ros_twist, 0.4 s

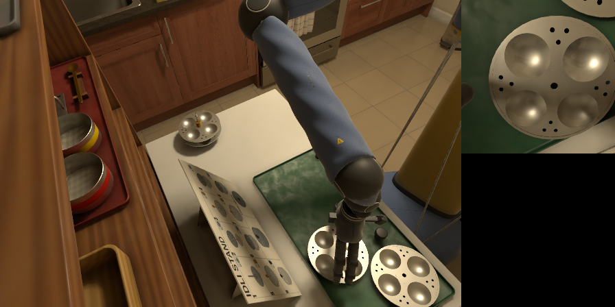R 658 -71 63, 1 0 -100, 75 66 1, 152, tips 0 -81 177, 15 110 166, -15 110 167. Camera 1028 28 912, -33 -52 -79, -76 64 -11

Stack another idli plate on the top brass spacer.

twist: {linear: {x: 0.000, y: -0.001, z: -0.011}, angular: {x: 0.00, y: 0.01, z: 0.00}}
gripper: {position: 0.152}
thumb: {thumb_x: 0.000, thumb_y: 0.000, thumb_z: 0.000}
index: {index_x: 0.000, index_y: 0.018, index_z: -0.010}
middle: {middle_x: 0.000, middle_y: 0.011, middle_z: -0.005}
